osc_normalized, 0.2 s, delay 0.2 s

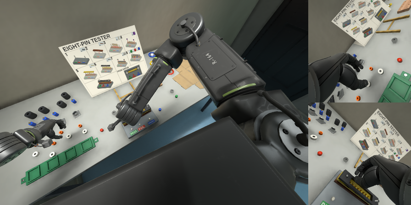R 388 10 922, 0 0 -100, 99 14 0, 1, tips 13 35 102, 20 48 104, 5 49 103, -8 34 54, -18 33 49. L 414 295 937, 0 0 -100, -98 20 0, 30, tips 13 -18 105, 20 -61 106, 6 -60 106, -8 -33 55, -18 -33 50. Base. Camera 115 -26 1435, 47 -21 -86, -40 -92 0

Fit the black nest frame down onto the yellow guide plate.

[0.002, 0.002, -0.074, 0.000, 0.000, 0.000, 0.74, -0.007, -0.038, 0.013, 0.006, 0.022, 0.009, 0.000, 0.014, 0.006, -0.001, 0.000, 0.007, 0.000, 0.002, 0.008, 0.000, 0.000, 0.000, 0.000, 0.000, 0.000, 0.25, 0.000, 0.000, 0.000, 0.000, 0.000, 0.000, 0.000, 0.000, 0.000, 0.000, 0.000, 0.000, 0.000, 0.000, 0.000, 0.000, 0.000, 0.000]
